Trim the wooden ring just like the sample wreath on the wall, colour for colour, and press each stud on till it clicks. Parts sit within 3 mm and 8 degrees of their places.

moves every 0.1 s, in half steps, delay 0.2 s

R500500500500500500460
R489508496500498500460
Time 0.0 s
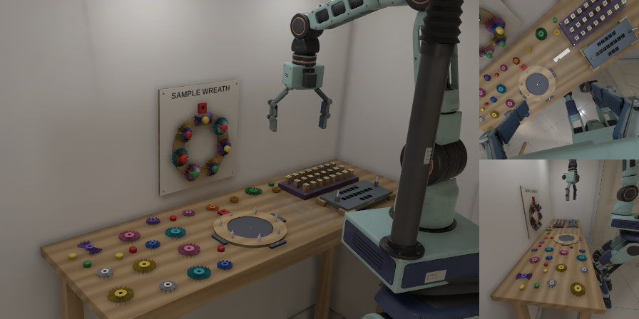C521 R546604601500600501594500533138e601506538

R467520490498494500460
R444536482498490500460
R427550475500490500460
R418556472500490500464
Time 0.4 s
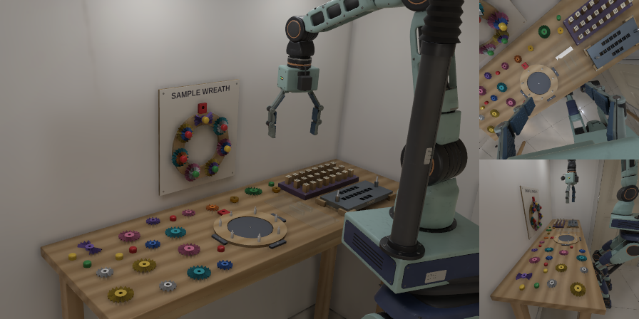C521 R540609599500600500593500537102e598507541

R416558471500490500500
R418560472502490500500
R414560471502488502500
R414560471500488502500
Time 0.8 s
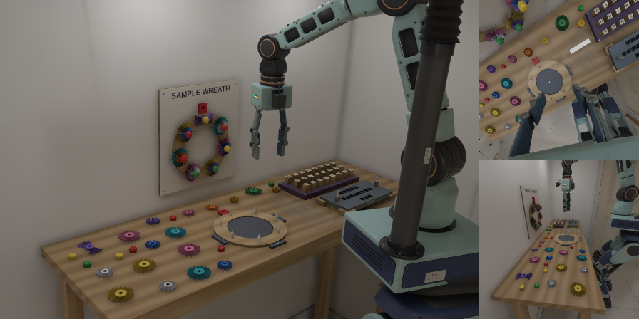C521 R522621593501600500590499544066e586512549

R415560473500490502500
R416560471500490502500
R416558471502490502500
R416560471502490502500
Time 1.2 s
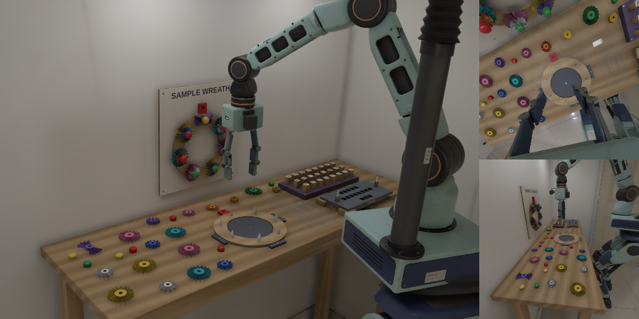C521 R503635587501600500586499551066e571520554

R416560471500490502500
R417558473500490502500
R415558473500490502500
R417558473502490502500
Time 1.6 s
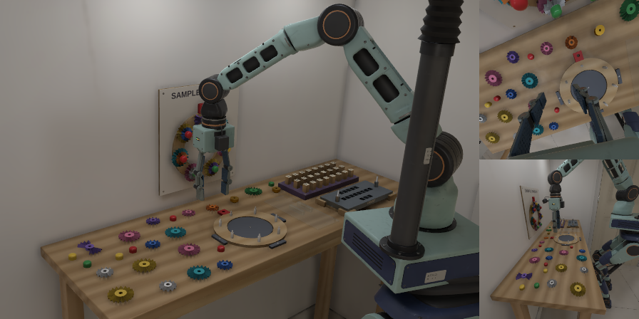C521 R485648580501600500582499558066e555533557

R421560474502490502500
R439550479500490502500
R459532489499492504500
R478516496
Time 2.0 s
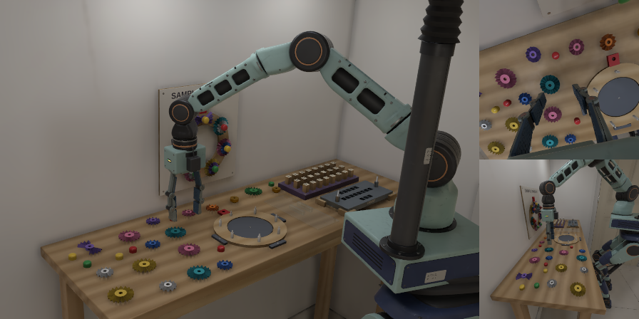C521 R468660575502600500577499564066e542548556

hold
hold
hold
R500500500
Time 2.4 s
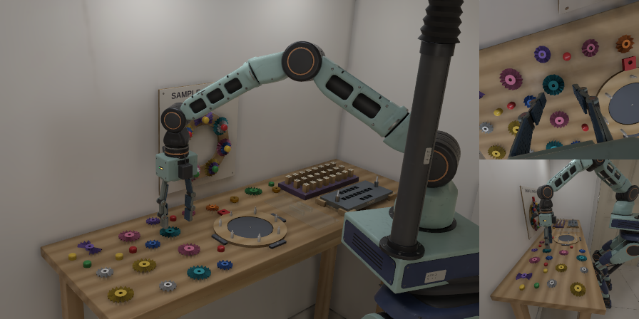C521 R465662574500600500576500565066e541550556

R498500500500496500500
R489500502500488500500
R477500504500480500500
R463500504500476500500
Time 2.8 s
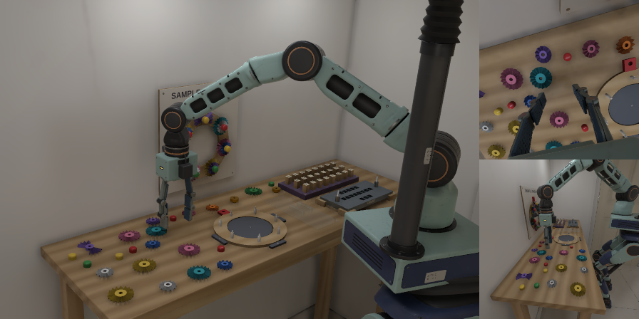C521 R465662574500600500573500568066e540551556

R455502502500474500500
R457504505500472500500
R462506506500474500500
R473504503500480502500
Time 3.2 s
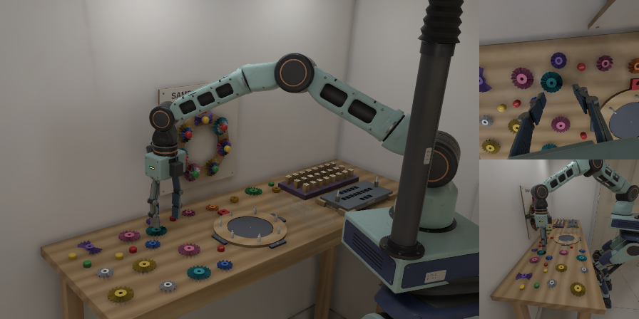C521 R456662575501600500558500581066e535561557

R483504503502486502500
hold
hold
R500500500500500500500
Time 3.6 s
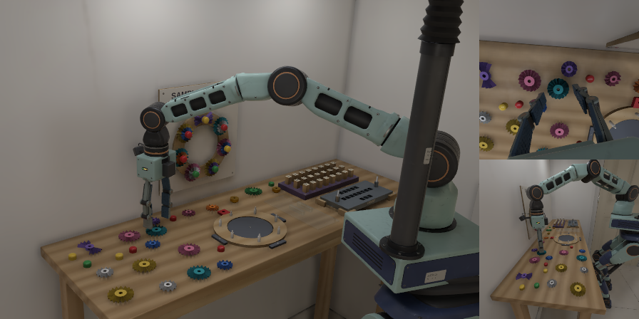C521 R452663576500600500549500587066e533566557

hold
hold
R498512498
R496524497
R496528497
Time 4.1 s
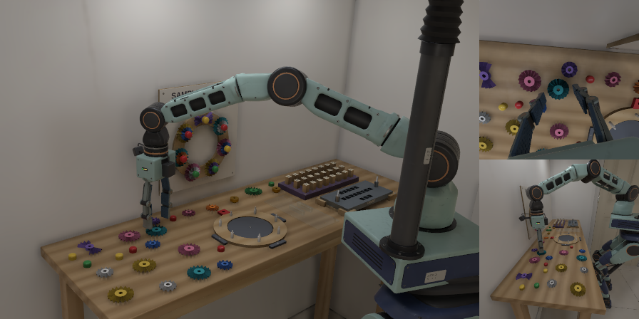C521 R452663576500600500549500587066e533566557

R498526500
R500518500
hold
R500502500
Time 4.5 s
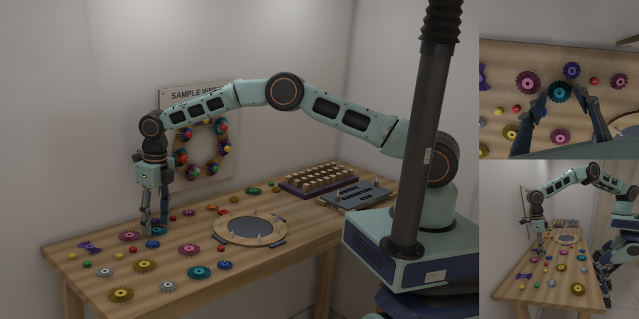C521 R451669575500600500549500587066e532570557

R500500502500500500485
hold
R500500500
hold
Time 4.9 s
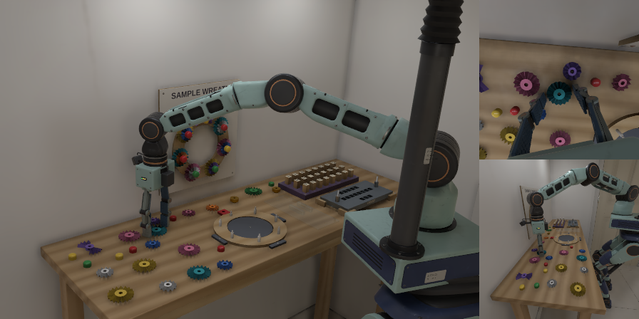C521 R451670576500600500549500587058e532570557

R500496500500500500497
R500476500
R504454501
R519446507500504500500
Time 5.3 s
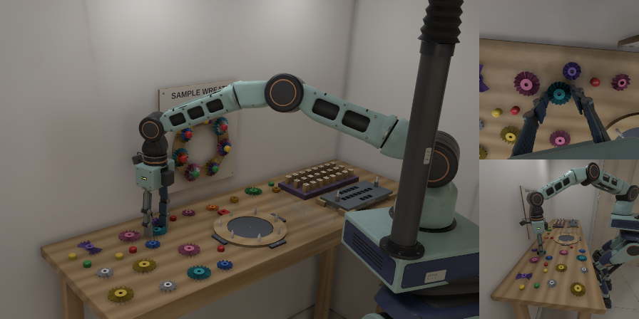C521 R451668575500600500549500587053e532569556

R542454517500510500500
R568466532500512500500
R589478540500512500500
R596490541498512498500
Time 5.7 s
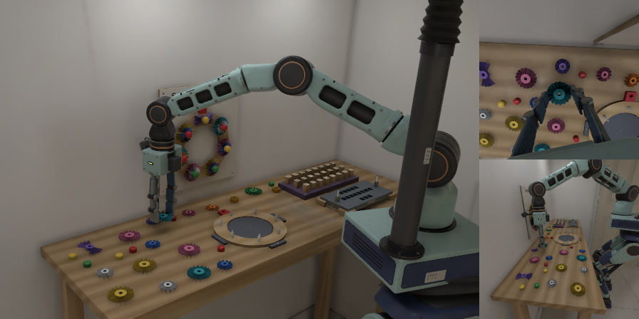C521 R460658579499600501554500584053e539555559

R598498543498512498500
R596500543498512498500
R598500543500512498500
R598500543500512498500
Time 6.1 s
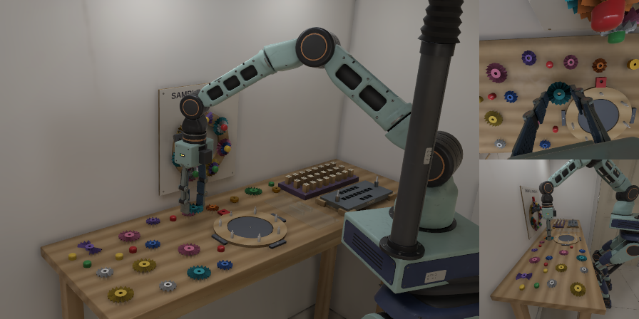C521 R481657589500600500562500579053e552541564

R600500544500514500500
R596500543498514500500
R594500543498512498500
R587504539500512498500
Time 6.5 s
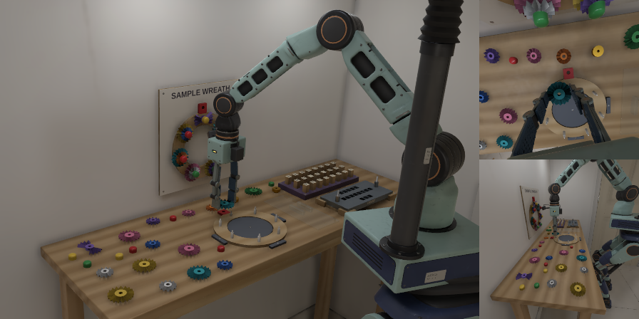C521 R503657598499600500569501572053e564531567

R575508533500512498500
R555510524500510498500
R534510516500506498500
R515506505
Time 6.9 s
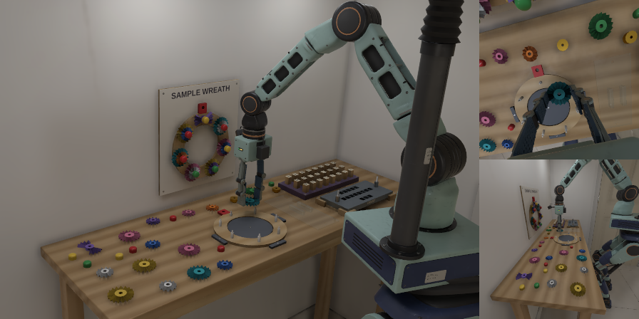C521 R519658605500600500575500566053e572528569

hold
R500500500500502500500
hold
hold
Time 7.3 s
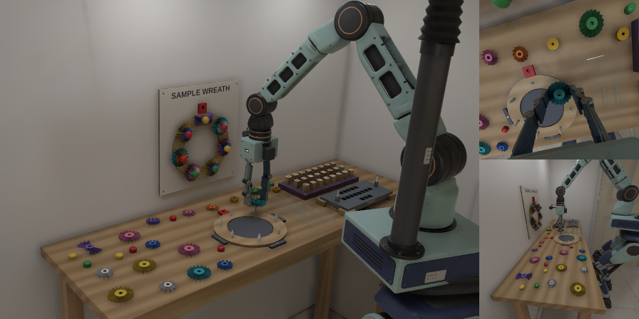C521 R521659606500600500576500565053e572528569

R498506502
R498514502
R500524500
R500526500
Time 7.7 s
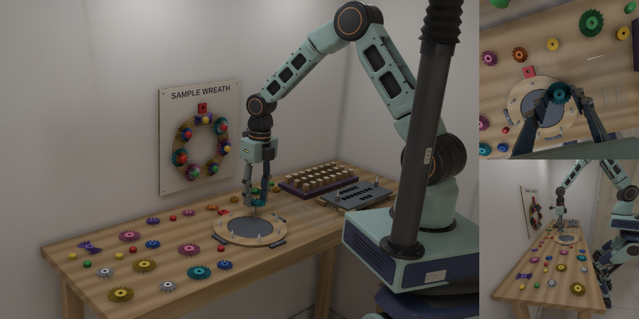C521 R520660606500600500576500565053e571529570

R500528500
R500528500
R500518500
R500508500
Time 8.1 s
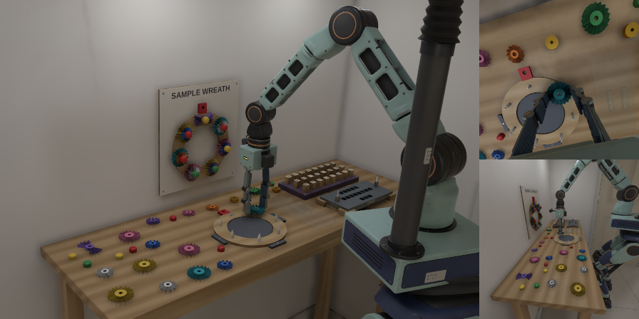C521 R520666606500600500576500565053e569532572

hold
hold
hold
R500500500500500500511
hold
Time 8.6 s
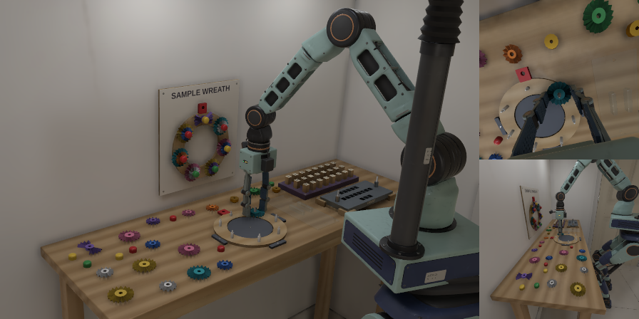C521 R520667606500600500576500565053e569532572

hold
hold
R500488498
R500470498
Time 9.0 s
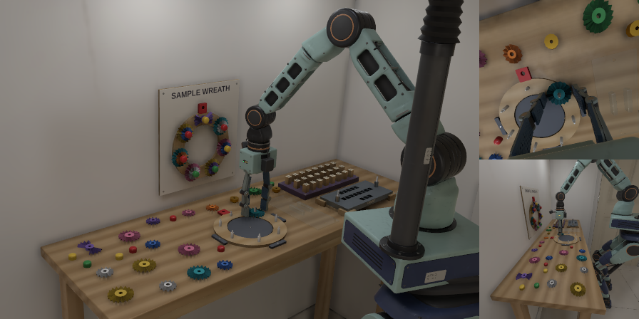C521 R520667606500600500576500565064e569532572

R493458491
R482460477
R465468453
R449478432
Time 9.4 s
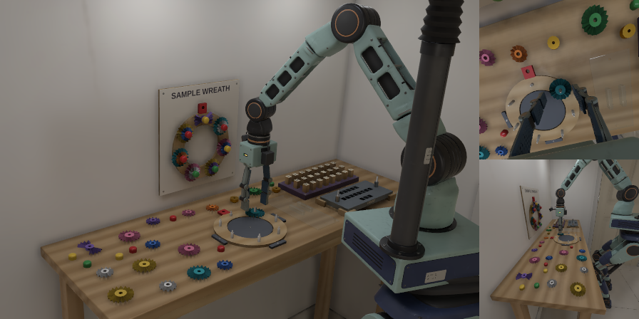C521 R519660604500600500576500565064e571528569

R441488419500498500503
R439496416
R439500416500500500500
R437500416e466510472
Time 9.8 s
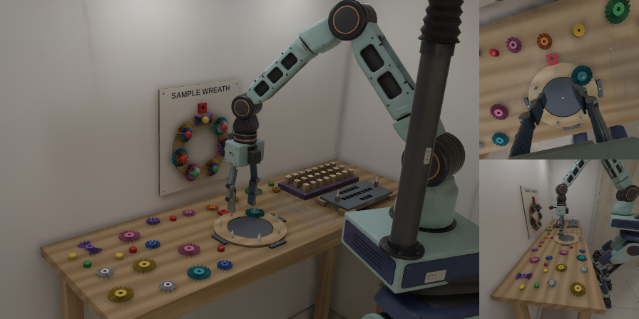C521 R507657587500600500576500565067e565527560

R438500414
R439500416
R438500414
R437500416
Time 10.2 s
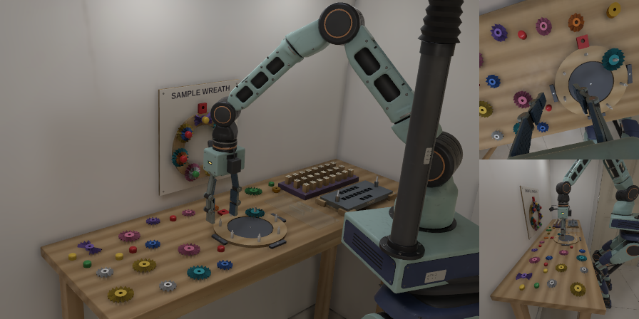C521 R493657569500600500576500565067e557529553

R439502416
R437500416
R439500416
R437500416
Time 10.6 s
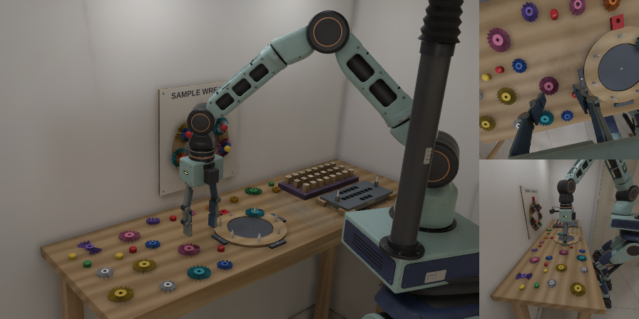C521 R479657550500600500576500565067e549534545

R438500414
R437500416
R437500416
R437502416
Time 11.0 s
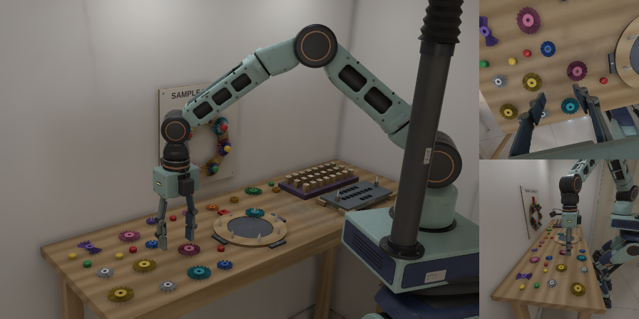C521 R466657532500600500576500565067e541541535

R437502416
R437500416
R443508421
R448522428
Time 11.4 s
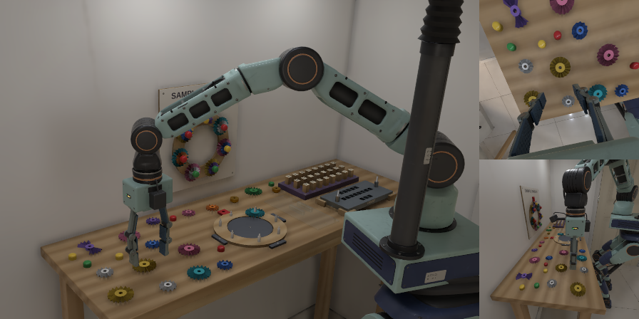C521 R452657513500600500576500565067e532553525

R459530446
R474530465
R485520481
R493510493
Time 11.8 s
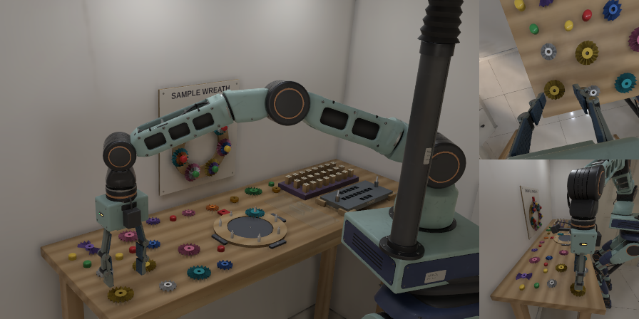C521 R443662501500600500576499565067e526568517

hold
hold
hold
R498510500
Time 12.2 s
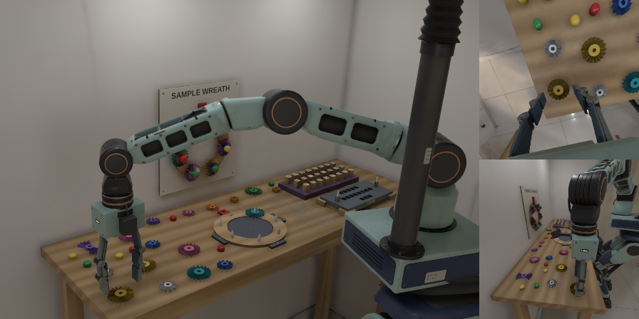C521 R443663500500600500576500565067e526569516

R496520499
R498528500
R500526500
R500516500
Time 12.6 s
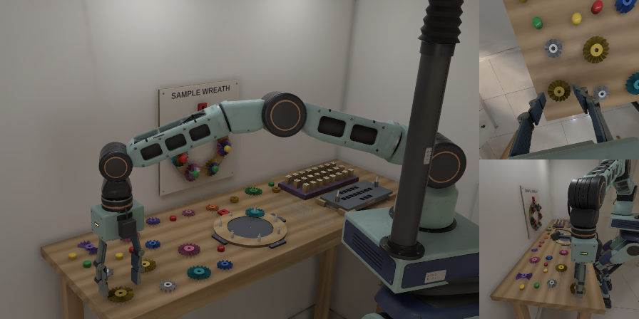C521 R442667500500600500576500565067e525572516

R498508500
hold
hold
R502500500500500500484
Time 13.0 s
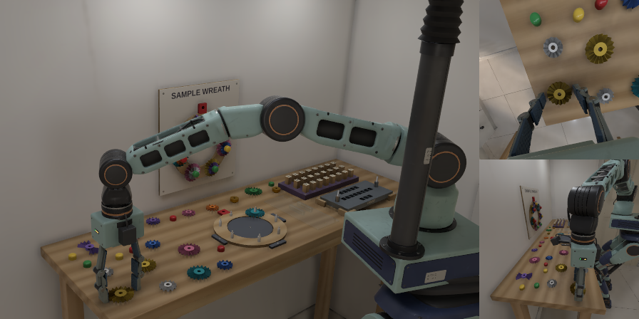C521 R442669500500600500576500565067e525574516

hold
R500500500
hold
R500496500
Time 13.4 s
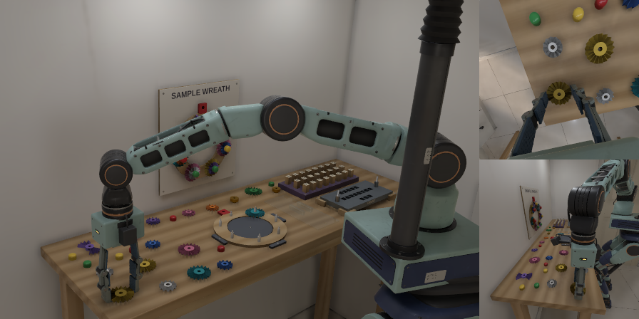C521 R442669500500600500576500565054e525573516

R500476500
R502456502500500500495
R516446513
R536454527
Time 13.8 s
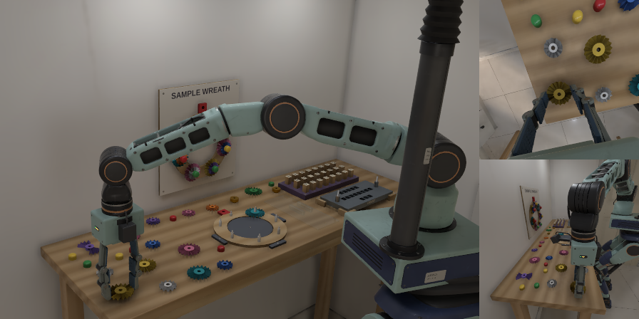C521 R442665500499600500576500565054e526570516

R557466546
R573478559
R580490565
R584498565
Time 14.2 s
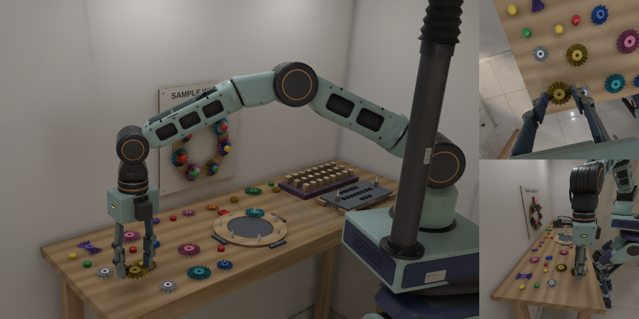C521 R453657510499600500576501565054e533551523

R584500567
R584498567
R584500567
R584500567
